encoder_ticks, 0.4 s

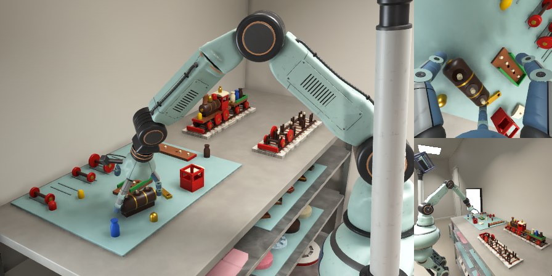R joints -19 37 95 -42 26 130, 598 143 61, 42 -13 -90, 19 -95 23, 137, tips 0 -78 146, 62 36 147, -70 40 146. Torso joints 286. Base. Camera -155 965 683, 48 -79 -39, -85 -53 1
1831,2464,3126,1568,2346,3531,137,0,-78,146,62,36,147,-70,40,146,286,0,0,2048

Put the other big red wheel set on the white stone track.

1829,2462,3125,1571,2349,3529,133,0,-75,146,64,37,147,-65,37,146,286,0,0,2048
